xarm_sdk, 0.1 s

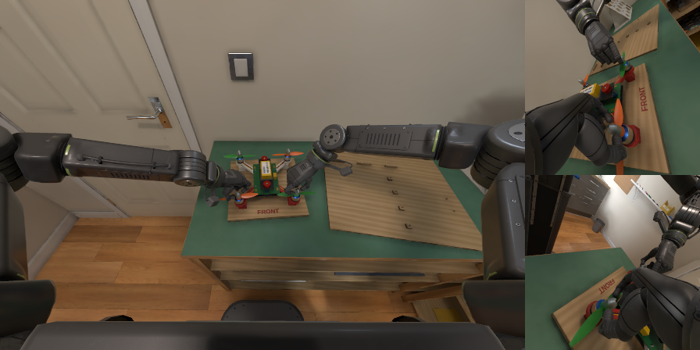R 455 -110 92, 0 0 -100, -37 93 0, 12, tips 14 22 90, 14 57 91, 5 36 60, -8 33 52, -18 33 47. L 443 79 91, 0 0 -100, -59 81 0, 12, tips 15 -22 90, 14 -56 91, 6 -36 62, -8 -33 56, -18 -32 50. Base. Head 0 50. Camera 132 0 564, 64 0 -77, 0 -100 0
right.set_servo_cartesian([455.2, -110.1, 91.6, 180.0, -0.2, -158.0])
right.set_gripper_position(125)
right.move_thumb(14.5, 22.0, 90.0)
right.move_index(14.3, 56.9, 91.3)
right.move_middle(5.3, 36.1, 60.0)
right.move_ring(-7.8, 33.4, 51.8)
right.move_little(-18.3, 33.4, 46.9)
left.set_servo_cartesian([443.5, 78.5, 90.6, 179.8, 0.0, -144.2])
left.set_gripper_position(123)
left.move_thumb(14.8, -22.1, 90.3)
left.move_index(14.3, -56.4, 91.3)
left.move_middle(5.7, -36.3, 62.1)
left.move_ring(-8.4, -33.5, 55.7)
left.move_little(-18.2, -32.4, 49.5)
base.move(0.0, 0.0, 0.0)
head.move(0.1, 49.9)

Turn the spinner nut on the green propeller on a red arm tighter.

right.set_servo_cartesian([454.3, -110.1, 92.0, 180.0, -0.2, -164.5])
right.set_gripper_position(122)
right.move_thumb(13.7, 22.0, 90.0)
right.move_index(14.1, 57.0, 91.3)
right.move_middle(5.3, 36.1, 62.0)
right.move_ring(-8.8, 33.3, 55.5)
right.move_little(-17.3, 32.4, 49.4)
left.set_servo_cartesian([443.4, 78.5, 90.5, 179.8, 0.0, -144.2])
left.set_gripper_position(127)
left.move_thumb(14.7, -21.6, 90.2)
left.move_index(14.2, -56.4, 91.3)
left.move_middle(5.7, -37.1, 61.5)
left.move_ring(-8.4, -33.5, 55.8)
left.move_little(-17.9, -32.4, 49.6)
